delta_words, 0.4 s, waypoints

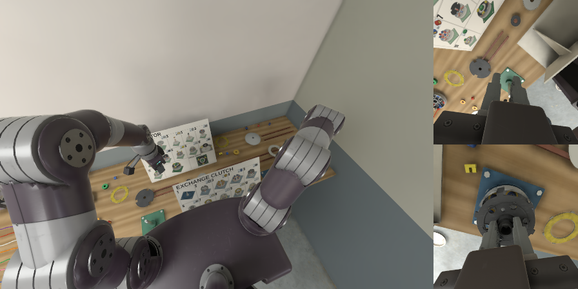R 358 808 371, 1 100 0, 65 0 76, 25. L -246 596 291, 0 100 -1, 75 -1 -66, 19. Base. Camera 1755, 0 82 57, 100 0 0

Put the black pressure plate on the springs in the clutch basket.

R down 2 tipaway 0 close 13 L left 1 tipaway 1 B500500500
